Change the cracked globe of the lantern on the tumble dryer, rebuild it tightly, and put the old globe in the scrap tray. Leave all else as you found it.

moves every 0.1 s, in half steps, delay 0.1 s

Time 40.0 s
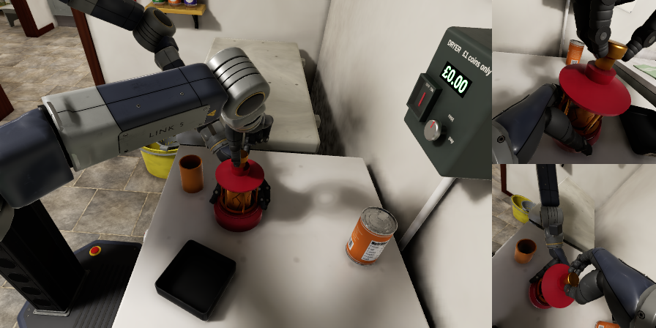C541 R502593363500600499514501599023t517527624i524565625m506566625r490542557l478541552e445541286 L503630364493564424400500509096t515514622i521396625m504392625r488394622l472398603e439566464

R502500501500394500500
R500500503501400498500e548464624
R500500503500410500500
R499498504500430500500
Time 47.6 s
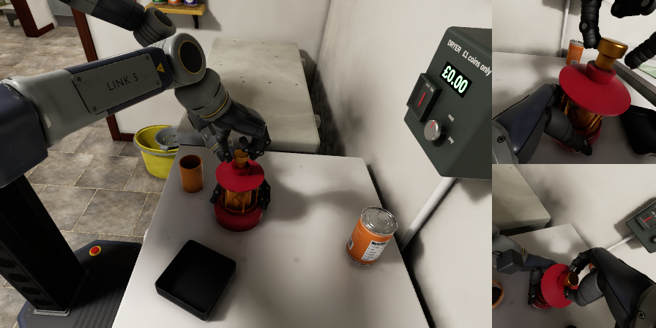C541 R503593363500600500595500530034t515522624i524571625m506571625r490541564l479538558e445536283 L503630364493564424400500509096t515514622i521396625m504392625r488394623l472398603e439566464

R500498500500608500500e542512593
R498500499500610500500
R498500499500608500500t500502500i500498500m500498500e530514604
R496500499499576502500t500505500i500496500m500496500
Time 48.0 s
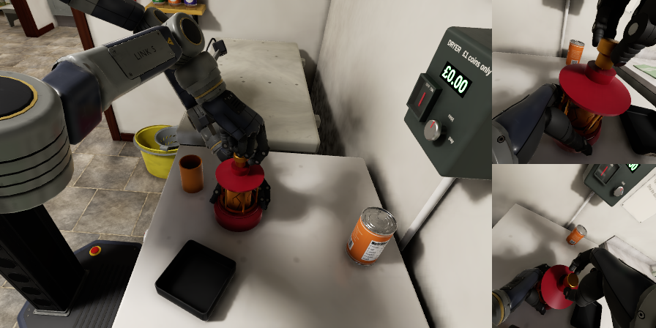C541 R503592363501600501589500454034t515522624i524572625m506571625r490541566l478539559e453538301 L503630364493564424400500509096t515514622i521396625m504392625r488394623l472398603e439566464

R494500498499534502500m500496500
R495500497499512502500t499504500i500496500m500496500
Rt499499500i500496500m500496500
R500500497500466500500t500501500i500501500m500499500
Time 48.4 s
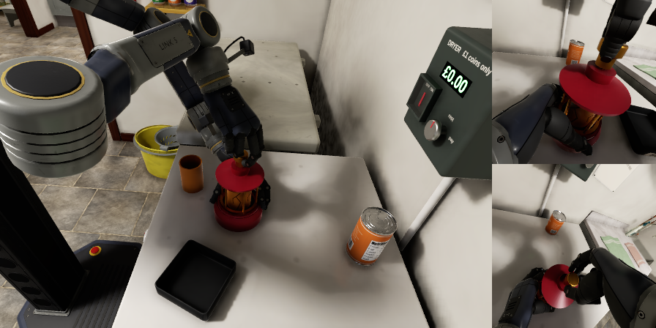C541 R503592364500600500567500426027t516526624i524568625m507568625r490541566l478539559e455539311 L503630364493564424400500509096t515514622i521396625m504392625r488394623l472398603e439566464

R498500499500418500500t500508498i499498499m500497499r500500499e483488423
R497500498500394500500t501516496i499495499m500495498r500500497l501500497
R497498498500388500500t501520494i499493498m499493497e463482399
R498498499500388500500t501518495m499492497r500500497
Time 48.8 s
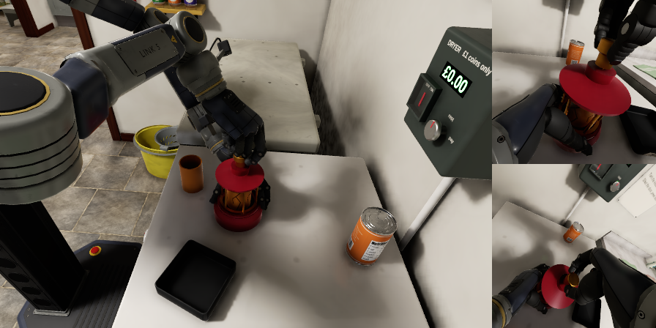C541 R503592364500600500594500466024t516527624i523566625m507567625r490541565l478539559e452538298 L503630364493564424400500509096t516514622i521396625m504392625r488394623l472398603e439566464

R498498499500392500500i499493498m499491497r500500497l501501498e462476425
R498498499501404498500m500491497l501501498e470474445 Lt495468505m502516502r501511502
R501498498503418500500t500517495r500500497l500501498
R501498498503426500500r500500497l500500498
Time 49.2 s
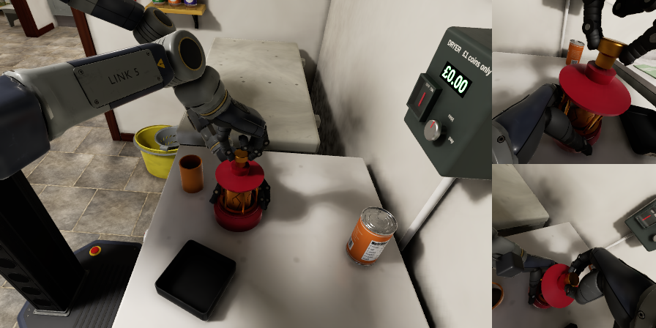C541 R502592364500600499587501549023t516528624i523565625m506566625r490541561l479540555e443532280 L503630364493564424400500509096t515514622i521396625m505392625r488395623l472398603e439566464

R501496498501428498500
R501496498501428498500r500501497l500501498
R502498501502428501500
R502496501502422501500
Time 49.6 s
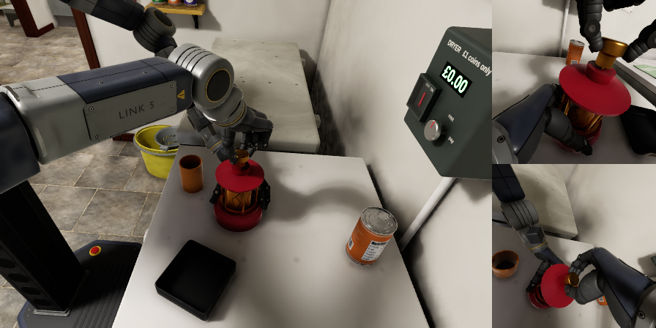C541 R503592363500600499555500583023t516528624i523565625m506566625r490541558l479540553e442535280 L503630364493564424400500509096t515514622i521396625m505392625r488395623l472398603e439566464

R500496500501414498500r499501499l500501499
R499498502501406498500
R499498502500398500500
R500498503499392502500t499517495r500501499e553476620
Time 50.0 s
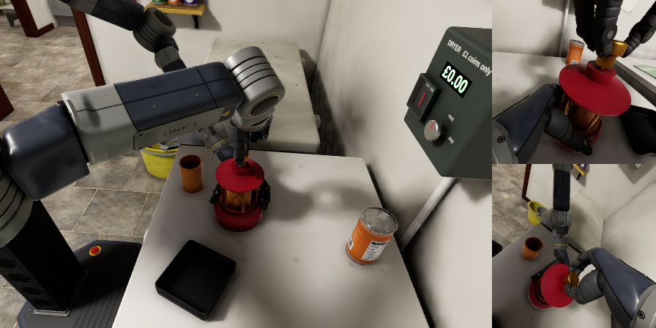C541 R503592363501600500486501599023t516528624i523565625m506566625r490542557l478542551e450541294 L503630364493564424400500509096t515514622i521396625m505392625r488395623l472398603e439566464

R500496503499398502500
R499496502500408500500
R496496502502432501500
R496496502502468501500
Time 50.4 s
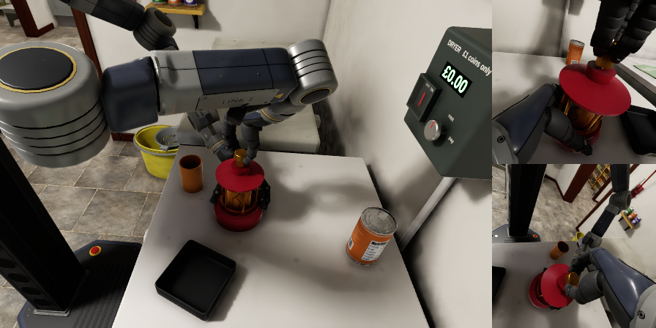C541 R503592363501600500425501566023t516528624i523566625m506567625r490543556l478542551e457535319 L503630364493564424400500509096t515514622i521396625m505392625r488395623l472398603e439566464

R496496502
R496496502500498500500
hold
hold
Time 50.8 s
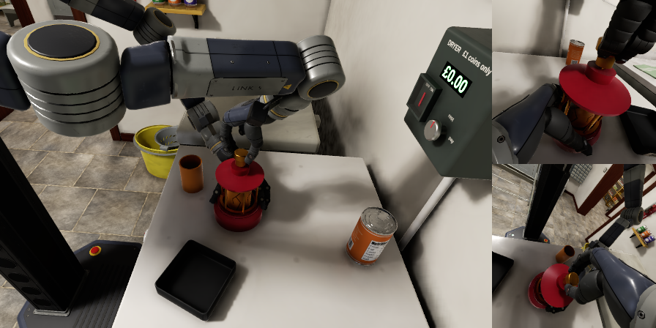C541 R503592363500600500419500559023t516528624i523565625m506567625r490543556l478542551e457534321 L503630364493564424400500509096t515514622i521396625m505392625r488395623l472398603e439566464

R496496502500502500500t499508498i500496499m500495498
R496498502500510500500t499500500i500499500m500499500
R497498500500540500500t500498500i500502500m500502500e492508441
R497498500500572500500t500498500i500503500m500503500
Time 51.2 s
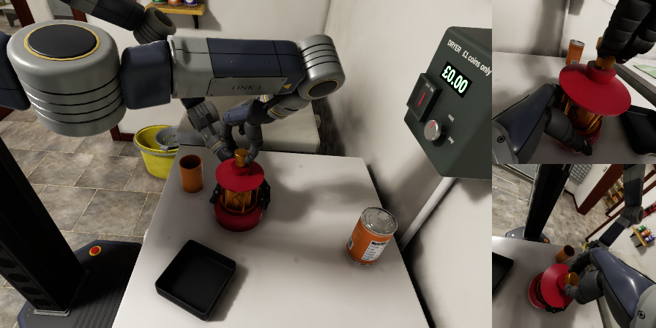C541 R503592363500600500421500561024t516528624i524566625m506567626r490543556l478542551e457535320 L503630364493564424400500509096t515514622i521396625m505392625r488395623l472398603e439566464

R496500499502592501500t500497500i500503500m500504500
R496498499503602500500e456526381
R496498499503604500500
R497498500503602500500t499499500r500499502l500499501
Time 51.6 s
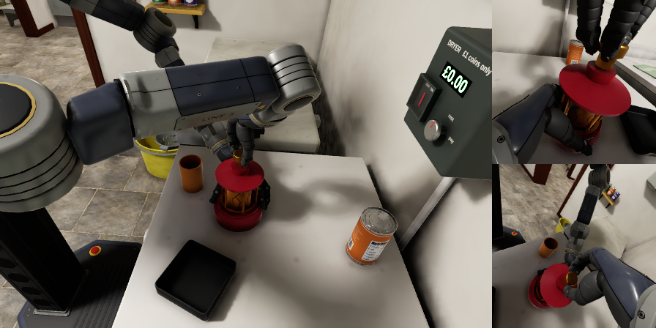C541 R503592363500600499482501598031t517524624i524569625m506571626r490543556l478542551e448540291 L503630364493564424400500509096t515514622i521396625m505392625r488395623l472398603e439566464

R497498500503596500500t499499500i500501500r500497503l500500503e464492436
R497498500502584501500r500498506l500499504
R497498500502576501500t499499500i500502500r500499504l501497504e487480474
R498498503500574500500r500500503l501498505
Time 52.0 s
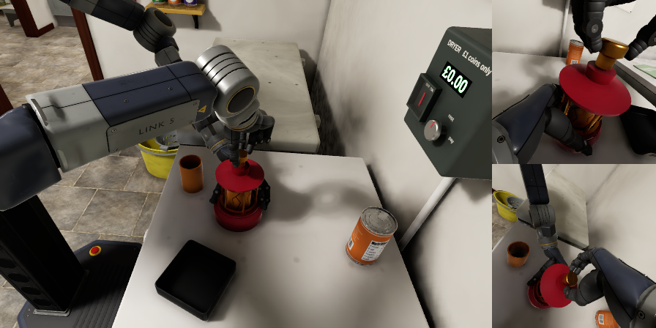C541 R503592363500600500541500591032t516523624i524570625m506571626r490540559l478541554e442538281 L503630364493564424400500509096t515514622i521396625m505392625r488395623l472398603e439566464

R497498500500574500500r500500502 Lm500515502r501510502
R497500500500574500500r500500502
R497500500500578500500r500500502l500500502
R500498500500586500500r500500502
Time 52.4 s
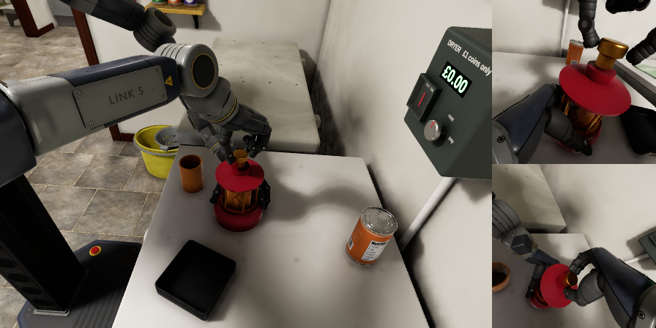C541 R503592363500600500587500550034t515523624i524571625m506571626r490540563l479539558e443534281 L503630364493564424400500509096t515514622i521396625m504392625r488395623l472398603e439566464

R501498498501594498500r500500502
R500500500501602498500r500500502e539512576
R500500500500608500500
R498500499499610502500e539512605
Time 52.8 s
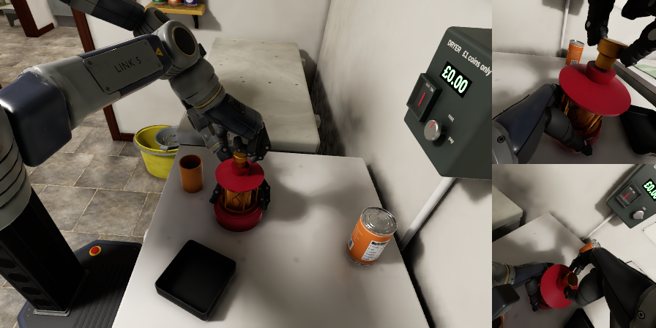C541 R503592363501600501598500481034t515523624i524571625m506571626r490540566l478539560e451537296 L503630364493564424400500509096t515514622i521396625m504392625r488395623l472398603e439566464

R496500499499606502500t500503500i500498500m500496499
R496500499499572502500t500504500i500496500m500494499
R497500498499532502500t500504500
R496500495500510500500t500504500i500496500m500496500
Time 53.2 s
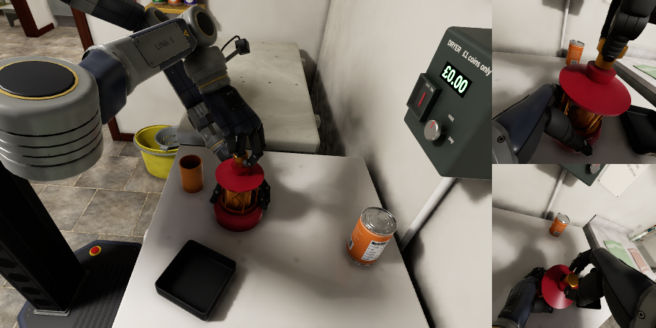C541 R503592364500600500570500429029t515525624i524570625m506568625r490540566l478539560e455539309 L503630364493564423400500509096t515514622i521396625m504392625r488395623l472398603e439566464

R497500498500500500500t500499500i500496500m500501500
R498500499500462500500e495488465
R498500499500416500500t500506499i499499500m500497499r500500499l501500499
R497498498500392500500t501514497i499497499m500493498r500500497l501500497e470484399
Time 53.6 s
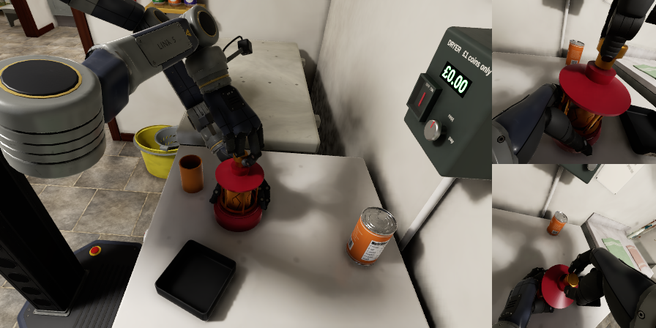C541 R503592364500600500581500441027t515524624i524565625m506568625r490540566l478539560e453537302 L503630364493564423400500509096t515514622i521396625m504392625r488395623l472398603e439566464

R497496498500388500500t501520495i499494498m500490497
R497498498500394500500t501518495i499493498r500500497e460486414
R498498499500402500500t501518495i499492498m499490497r500500497l501500497e464474429
R498498499500410500500e472472449
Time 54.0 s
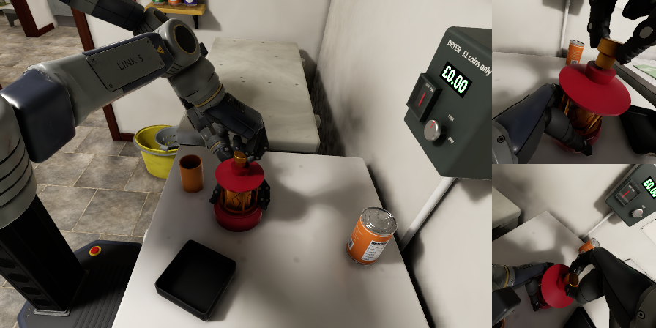C541 R503592363500600500600500508023t516528624i524565625m506566625r490540563l479539557e447535288 L503630364493564424400500509096t515514622i521396625m504392625r488395623l472398603e439566464

R500498497501420498500r500500497
R501496498503426500500r500500497l500500498
R501496498502428501500
R501498498500428500500
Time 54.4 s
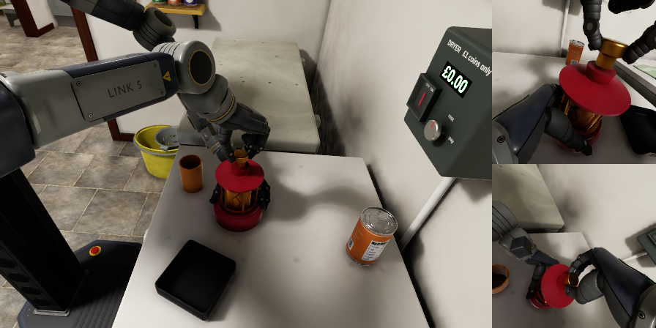C541 R502592363500600499577501564022t516528624i523565625m505566625r490540560l479539554e442532279 L503630364493564424400500509096t515514622i521396625m504392625r488395623l472398603e439566464

R500498500501428498500t500517495r500501498l500501498
R500496500503424500500
R500496500502416501500e523540550
R500498500500408500500
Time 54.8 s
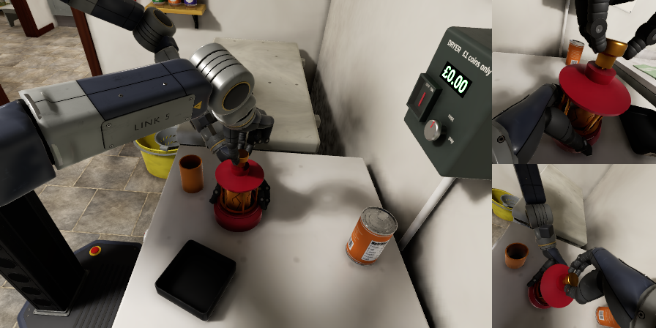C541 R503592363500600500525500597022t516528624i523565625m505566626r490540557l479540552e444540285 L503630364493564424400500509096t515514622i521396625m504392625r488395623l472398603e439566464

R499498502500400500500t499517495i499493498r499501499l500501499
R499496502500392500500
R499496502500396500500
R499496502500406500500t498516495r500502499l500501500
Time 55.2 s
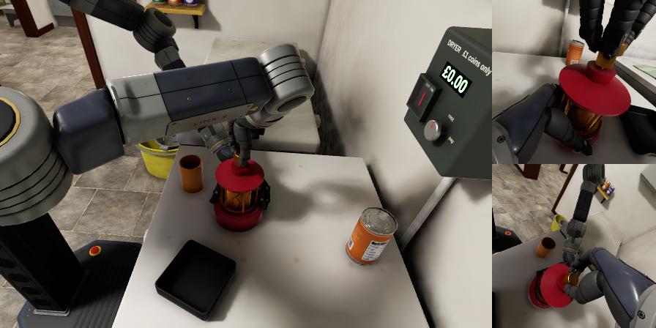C541 R503592363501600500452501588022t516528624i523565625m505566626r490541556l478541551e454538306 L503630364493564424400500509096t515514622i521396625m504392625r488395623l472398603e439566464

R497496500500426500500
R497496500502460501500
hold
hold
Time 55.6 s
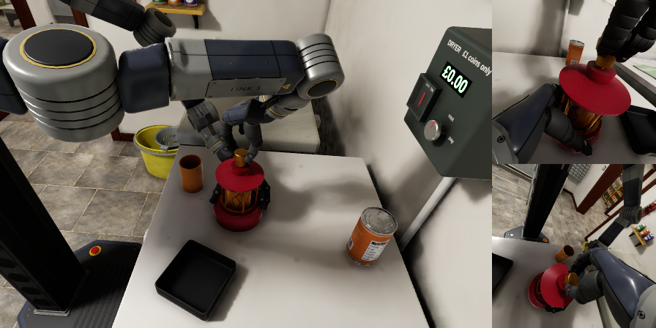C541 R503592363500600501420500560022t516528624i524565625m505566626r490543556l478542551e457535321 L503630364493564423400500509096t515514622i521396625m504392625r488395623l472398603e439566464

R496496502498502499500t499514496i499494498m500491496
R496498502498510499500t499506499i500497500m500496499e501496491
R497500500500540500500t500499500i500501500m500501500
R498500499500572500500t500498500i500502500m500502500
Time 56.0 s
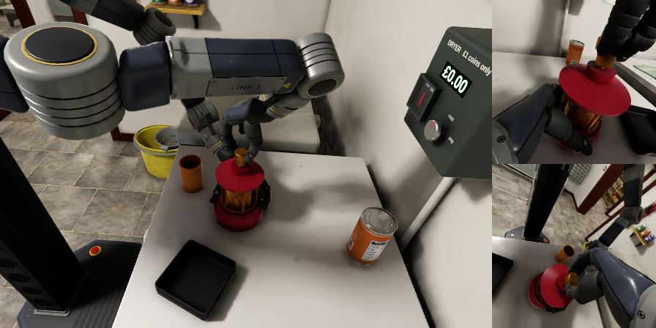C541 R503592363501600500421501562023t515528624i524565625m506566626r490543556l478542551e457535319 L503630364493564424400500509096t515514622i521396625m504392625r488395623l472398603e439566464

R497500498503594500500t500497500i500503500m500503500e465532378
R498498499503604500500t500496500i500504500m500504500
R497498500502606501500
R496498502502602501500t500498500m500503500e453506416
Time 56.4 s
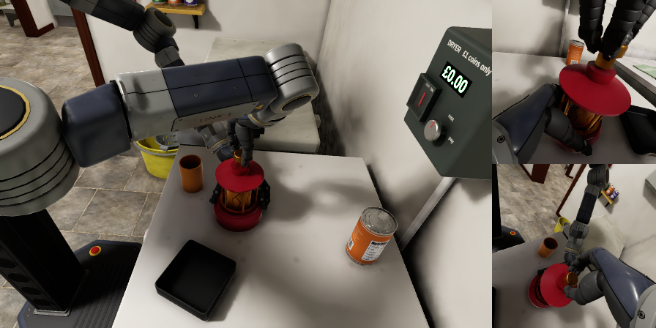C541 R503592363501600499474501597029t516524624i524568625m506569626r490543556l478542551e450540295 L503630364493564424400500509096t515514622i521396625m504392625r488395623l472398603e439566464

R496498502503596500500r500499502l500500503
R497498500503586500500t499500500i500501500m500500499r500498506l501498505
R497498500503578500500r500498505l501497506
R497500500500576500500r500497505l500499503e492500490 Lm502515501
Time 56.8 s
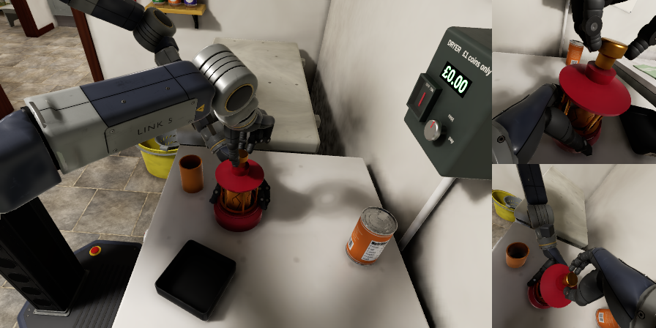C541 R503592363500600500544500590034t516523624i524570625m506572626r490542558l478542553e442540281 L503630364493564424400500509096t515514622i521396625m504392625r488395623l472398603e439566464

R496500502500578500500m501500500r500498503l500500502e495542511
R499500502500578500500t500503500i500498500m501498500r500500505l501499503e495572528
R501498498501556498500t500505500i500496500m501496500l501499503
R500498500500528500500t500505500m500495500
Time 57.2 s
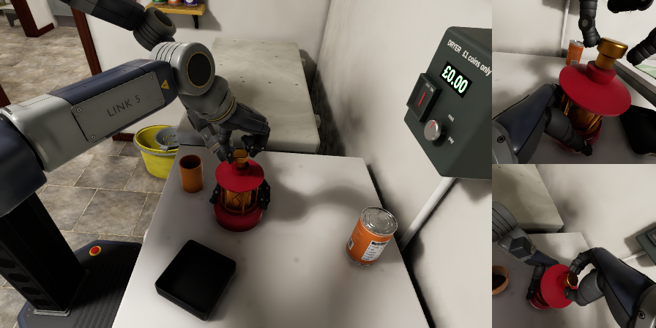C541 R503592363500600500585500552033t515523624i524571625m506571625r490539564l478540558e440546282 L503630364493564424400500509096t515514622i521396625m504392625r488395623l472398603e439566464

R498500499499510502500t500502500i500496500m500495500
R498500499i500501500m499500500
R498500499500474500500t501507498i499498499m500498499r500500499l500500499e499490492
R497500500500440500500t501515496i499495499m500495498r500500497l500500497
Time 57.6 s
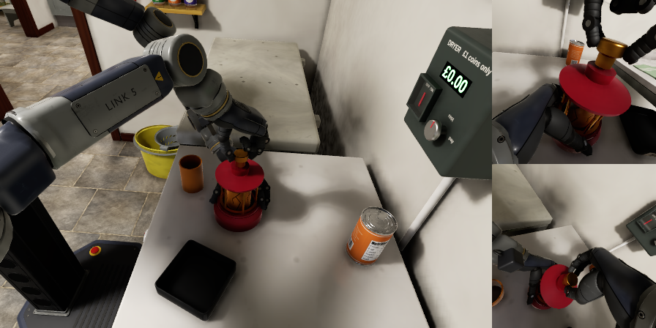C541 R503592363500600500591500541026t515525625i524567625m506567625r490540566l479539560e440548283 L503630364493564424400500509096t515514622i521396625m504392625r488395623l472398603e439566464

R498498499500422500500t502519494i499492498m500493497l501500497
R500496500501418498500t501518495r500500497
R499496502501418498500t498517495i499492498m500493498r500500497l501501497
R498496503500414500500t494517495i499491498
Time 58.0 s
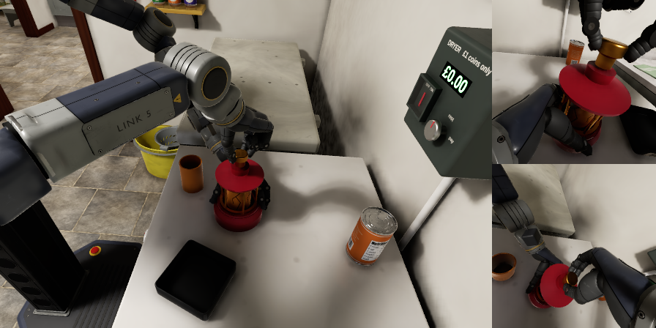C541 R503592363500600500560500580022t520528624i523566625m506565624r490540563l479539557e440547281 L503630364493564424400500509096t515514622i521396625m504392625r488395623l472398603e439566464

R496496502500406500500t491516495r500500497e537494552
R496496502500400500500t487516495m501496498r500500497l500500498
R498496499501394498500
R498496499501390498500t483514495i500494498m501495498r500501497l500500498e557456608
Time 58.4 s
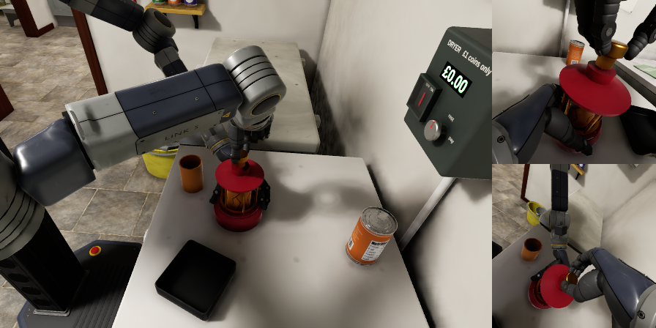C541 R503592363500600500497500600018t526531624i523564625m506564624r490540560l479540554e446546291 L503630364494564424400500509096t516514622i521396625m504392625r488395623l472398603e439567464

R500498500498396499500t484512496i500496499m500493498l500501498
R503496500498404499500t485508497i500499500m500491497
R500496503498432499500t489505498m500493498r499501499 Lt492468504i499515503
R499498504498468499500t497507498i500499500l500501499
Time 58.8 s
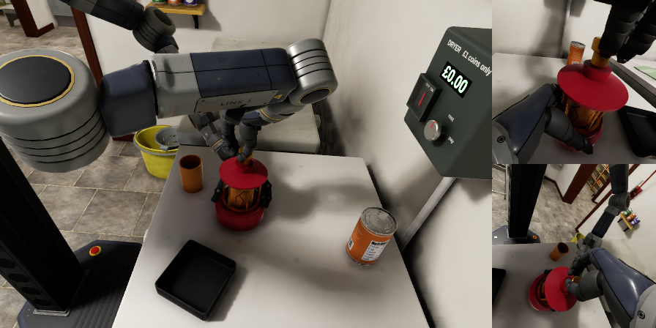C541 R502591363500600501424499565008t519538622i523559624m506563624r490541557l479541552e457536319 L504629365494564423400501508096t517513623i521396625m505392625r488396623l472398603e439565464

Rt498504499i500499500m500496499r500501499
Rt497502500i500500501m499497500r500501499 Lt499460504i499516503m498510501r500502500
R502498501t495499501i500502501m499497500
Rt494497501i500503501m499500500r500501501l500500501
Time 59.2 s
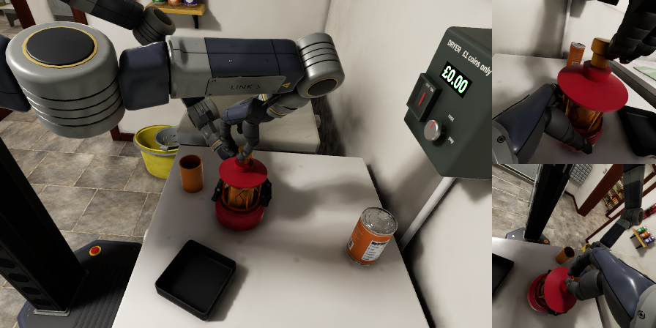C541 R502591363500600500420500559007t522538622i523559624m506562624r490542556l478542551e457535321 L503629365494564423400501508096t517512623i522396625m506391624r487395622l472398603e439566465

Rt493490502i501509501m500506501r500499502l501498503 Lt498463503i499518503m499513501r500505501
Rt493483501i501514501m500513501r500499505l501497505
Rt493482501i501514501m500514501r500498508l500498504 Lt496464503i499520504r501507502
Rt491482500i500509500l500499503
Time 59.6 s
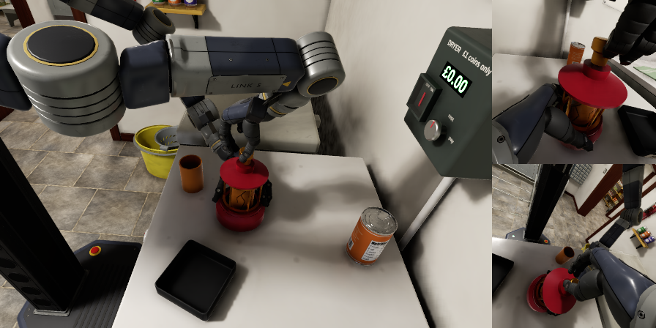C541 R502591363500600500420500559020t522532624i524567625m506567625r490541558l479540553e457535321 L503629365494564423400501508096t519509624i522394624m506390624r487393622l472398603e439566464

Rt490483500l500500502 Lt493466502m499515502
Rt488486500r500500502
Rt494495500l500500502
Rt501503501r500500501
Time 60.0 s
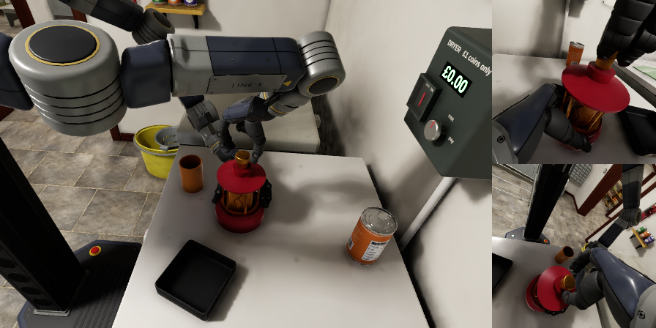C541 R503591364500600500420500559048t513513624i524576625m506577626r490540565l478539557e457535322 L503629364494564423400502509096t515510624i522396624m506390623r488393622l472398603e438567464

Rt503506501l501500502
Lt499464503
Rt502503500
Rl500500501
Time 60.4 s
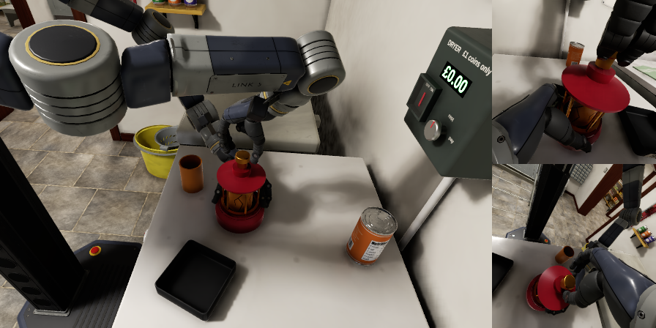C541 R503591364500600500420500559045t514516625i524576625m506577626r490540566l479539559e457535322 L503629364495564423400502509096t515510624i522396624m506390623r488393622l472398603e438567464

Lt500465503i498518503
hold
R497498498
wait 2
R497500498t500501500i500499500m500499500
R499502494t500510500i500491500m500490500 Lt501465504
R502504494t500512500i500488500m500487500
R502504494t500504499i500498500m500498499
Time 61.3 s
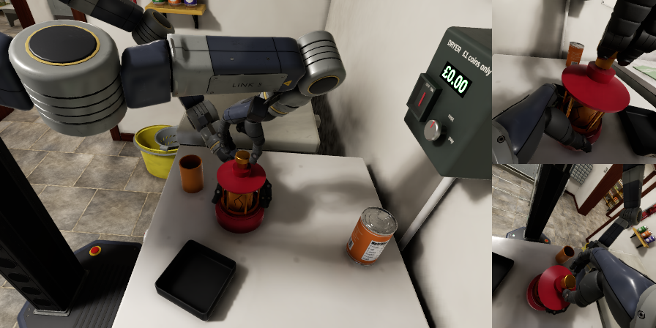C541 R503591363500600500420500560040t515519625i524574625m506575626r490540566l479539560e457535322 L503629364495564423400502509096t516510624i522396624m506390623r488393622l472398603e438567464

R501504496t501508498i499499499m500499498r500500498l500500498
R498504496t501513496i499497498m500498497r500500497
Rt501516496i499493498m500493498l501500497
Rm500495499r500500497l501501497 Lt501466504i497518504r500508502
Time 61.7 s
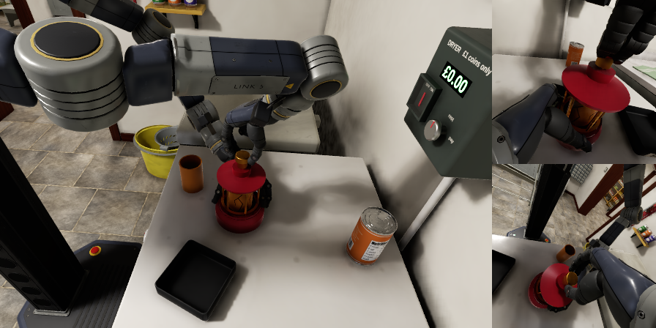C541 R504592362500600500420500560026t515527624i523568625m506568624r490540564l479539558e457535324 L503629364494564423400502509096t516510624i522396624m506390623r488393622l472398603e438567464

Rt501515496i500492499m500494499r500500497
Rl501500498 L491508496501500506500
Rt502516496r500500497l500500498
R497498498i499492498l500500498
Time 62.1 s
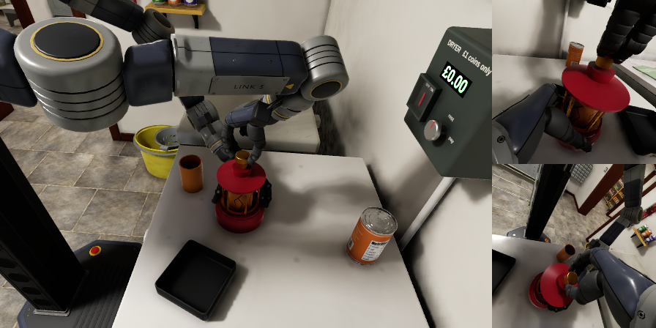C541 R504592362500600500420500560023t515528624i524567625m506566624r490540561l479540555e457535323 L503629364494564424400502509096t516510624i522395624m506391624r487393622l472398603e438567464

R497496498r500501497l500500498
R496494499m500494498l500501498
R496492499 Lt502467503
Rr499501498
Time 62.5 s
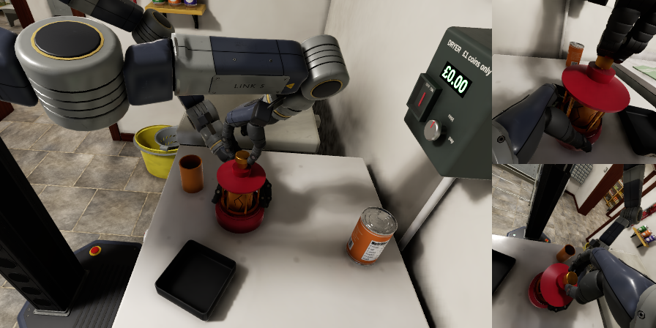C541 R504592362500600500420500560023t516529624i524567625m506566624r491541558l479540553e457535324 L503629364494564423400502509096t516510624i522395624m506391624r487394622l472398603e438567464

hold
Rl500501499
hold
Rr500502499
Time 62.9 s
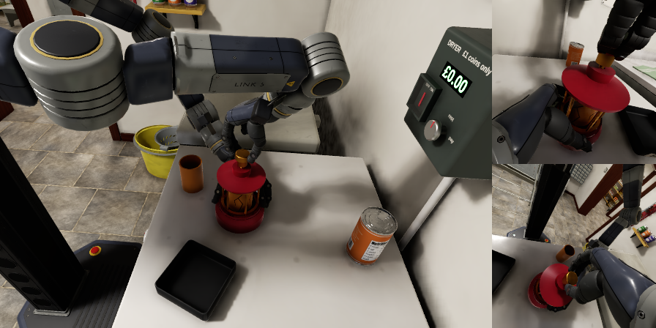C541 R504591363500600500420500559023t516529624i524567625m506566624r490541557l478541552e457534323 L503629364495564424400502509096t516510624i522395624m506391624r487394622l472398603e438567464

hold
R495500497
hold
Lm499515503
hold
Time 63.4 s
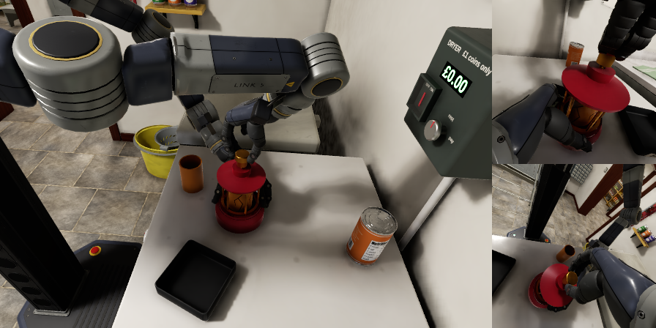C541 R504591362500600500420500560023t515529624i524567625m506566624r490543556l478542551e457534323 L503629364495564424400503509096t516510624i522395624m506391624r487394622l472398603e438567464

hold
R494482498t502517495i498491498 Lt502473504i497516503m498514502
R491466496500502500500t502519494i498489497m500491497e500484478 Lt501481504i497511503m499510502r501505501
R481464489500512500500 Lt500494502i499504501m500503501r500502500
R465476480502522501500 Lt499500500i500499500m500499500r500499500l500499500
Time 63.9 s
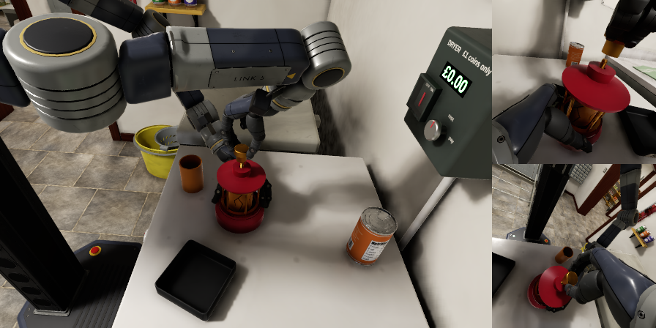C541 R503587362500600499421501561023t516529624i523567625m506566624r490543556l478542551e458533320 L503629364495564423400503509096t516511623i522395624m506391624r488394622l472398603e438567464

R452488474503530500500 Lt500501500i500498499m500498499r500497499l500498499
R447496471501534498500 Lt500502499i499497498m500497498r500497498l500497498
R446500472500534500500e458528407 Lt500503499i499497498m500496497r500496497l500496497
R445500474502534501500e455524418 Lt499512494i498488492m498489492r500492495l501491494
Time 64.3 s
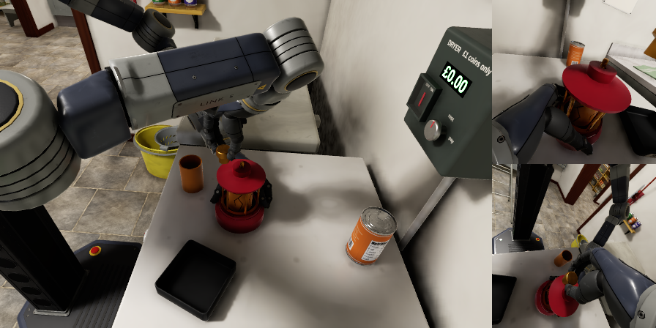C541 R492585356501600500439501579023t516529624i523567625m506566624r490543556l478542551e449539293 L503630364494564423400501509096t516515622i523391623m507387622r488390620l472397603e438567464

R445500474502536501500 L493502500t499516490i498484488m498492494r500490494l499487490
R446502472502536501500 L495494504t499511493i498484487m498496497l499488491
R446504472502534501500 L497486508t497503497i500497496
R449506475500534500500 L498484513t500498501i500504503
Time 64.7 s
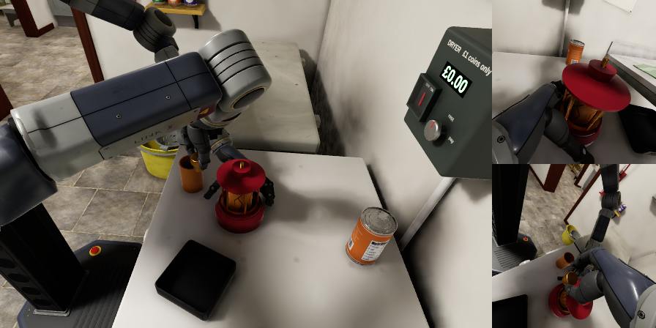C541 R482585351501600500459500591023t516529624i523567625m506566624r490543556l478542551e440544281 L502629365493564424400500509096t515528615i521375611m505379617r488381614l472386595e439566465

R454512478499536502500e443520453 L499484516m499501500
R461518483499536502500e445518459 L500480517t501500500
R469526485500534500500e447524468 L501476520
R474534489502534501500e448530476 L500474522t500498501i500504503m500504503r500503502l500503503
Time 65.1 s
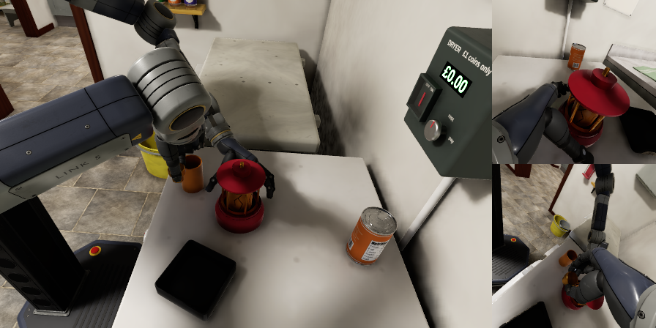C541 R473589346500600500485500599023t516529624i523567625m506566624r490543556l478542551e427549270 L503626368493564424400500509096t515526616i521381616m504381617r488380614l472384593e440562468

R481542492500536500500e451530483 L499468519t500496502i500501500m500499500
R488550496500536500500e455532491 L500464517503502500500t500493503i500503502m500501501r500503502
R493554500500534500500e461534497 L500462514t500498501m500502501
R497558500500534500500e463534501 L499462512503500500500t500497501i500502501m500503501
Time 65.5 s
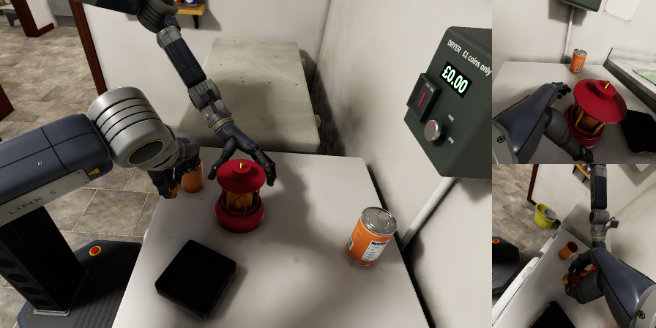C541 R470599345500600500512500599023t516529624i523567625m506566624r490543556l478542551e416556266 L503619372493565425400500510096t515521618i521383617m504381618r488383616l472387596e441555472

R500560500500534500500e463534504 L500460507506500499500t500492503i500506503m500504502
R497562500500534500500e464534506 L501460506506500499500t500501500i500500501m500501501
R497562500500536500500e464536509 L502462504506500499500t500498501i500501501
R497560500498536499500e465536512 L500466503t500505498i500498499m500499500
